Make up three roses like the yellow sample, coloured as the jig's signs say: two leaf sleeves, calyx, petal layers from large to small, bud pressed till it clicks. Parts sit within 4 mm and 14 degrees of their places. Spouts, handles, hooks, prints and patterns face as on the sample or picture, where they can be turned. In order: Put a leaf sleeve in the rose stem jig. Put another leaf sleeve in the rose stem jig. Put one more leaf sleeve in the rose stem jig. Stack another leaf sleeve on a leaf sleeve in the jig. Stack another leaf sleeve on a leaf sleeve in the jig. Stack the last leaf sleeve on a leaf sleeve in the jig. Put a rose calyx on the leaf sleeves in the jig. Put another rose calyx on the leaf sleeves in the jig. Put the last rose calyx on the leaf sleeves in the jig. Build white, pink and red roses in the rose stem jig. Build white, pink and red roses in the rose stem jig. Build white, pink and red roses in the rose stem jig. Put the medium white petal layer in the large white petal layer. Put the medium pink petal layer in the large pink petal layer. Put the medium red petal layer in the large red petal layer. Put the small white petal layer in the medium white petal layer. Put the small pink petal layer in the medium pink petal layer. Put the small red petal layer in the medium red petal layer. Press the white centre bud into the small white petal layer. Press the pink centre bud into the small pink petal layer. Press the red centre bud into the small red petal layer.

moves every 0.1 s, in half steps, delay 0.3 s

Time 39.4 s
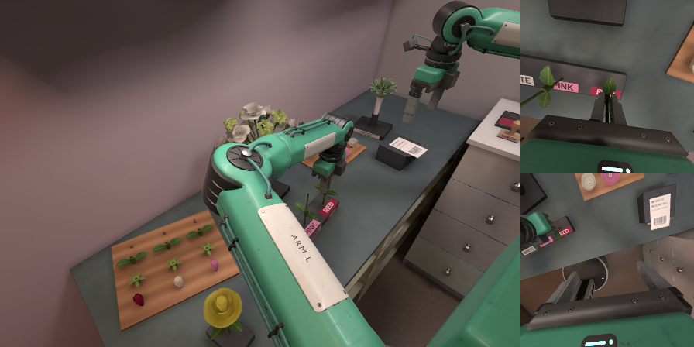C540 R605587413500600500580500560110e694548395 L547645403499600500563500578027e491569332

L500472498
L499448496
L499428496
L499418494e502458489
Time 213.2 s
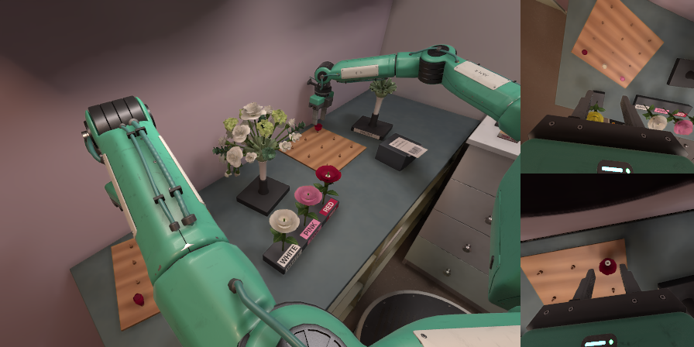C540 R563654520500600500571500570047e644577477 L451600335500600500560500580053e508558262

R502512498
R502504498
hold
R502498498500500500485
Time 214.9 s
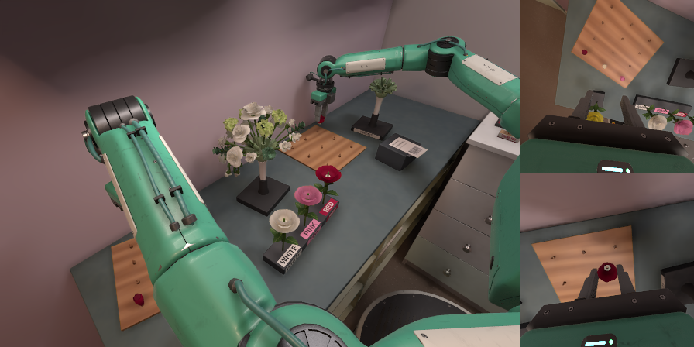C540 R562641506500600500571500571035e650569478 L451600335500600500560500580053e508558262

R494458396498498498500
R492460396498496498500
R491462394
R491464394500498500500e480472487
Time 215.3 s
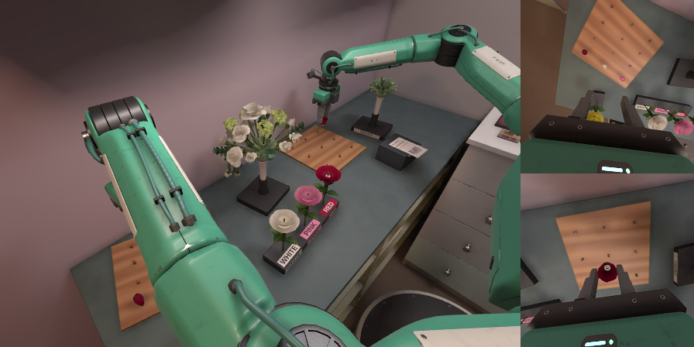C540 R560631485500600500569500572035e652561476 L451600335500600500560500580053e508558262

R489466394500496500500e477470485
R489468394498496500500e469474485
R489470394498496500500e465478483
R489474394e460478480
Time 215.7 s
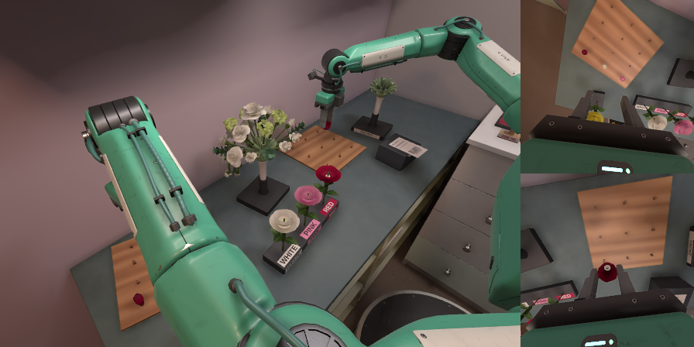C540 R558624463500600500567500574035e649555474 L451600335500600500560500580053e508558262

R487476393500498500500e456476477
R487476393500496500500e451476473
R487480393e447478470
R485484393498498500500e444478466
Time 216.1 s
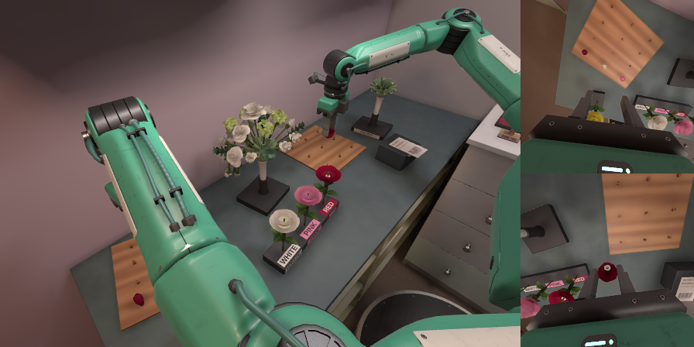C540 R555618440500600500566500575035e642549470 L451600335500600500560500580053e508558262

R483490393498496500500
R484500401
R487510415
R491518445
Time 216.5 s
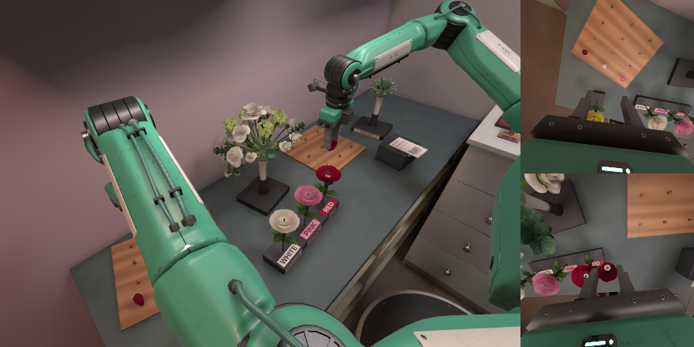C540 R551615417500600500564500577035e631544463 L451600335500600500560500580053e508558262

R496522472
R501514492
R502504500
hold
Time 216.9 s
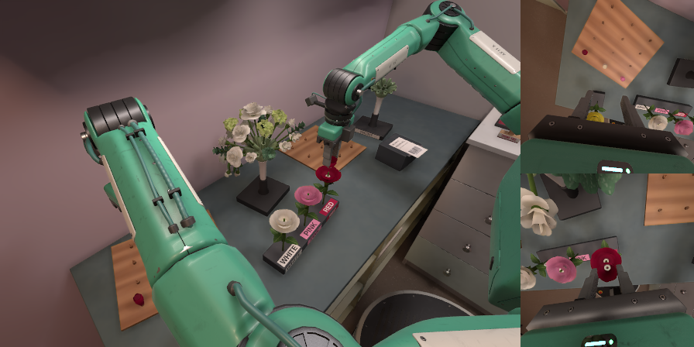C540 R548619404500600500564500577035e622544458 L451600335500600501560500580053e508558262

hold
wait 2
R504500501
hold
hold
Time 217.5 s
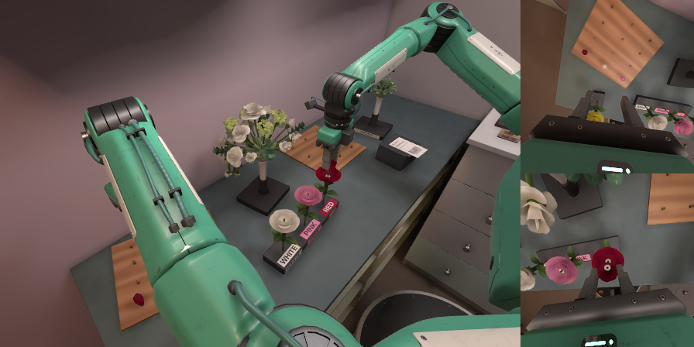C540 R548620404500600500564500577035e622545458 L451600335500600501560500580053e508558262

R502498502
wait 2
R504500501
R504506501502498500500
R502510502e495500497
R502510502
R502508500
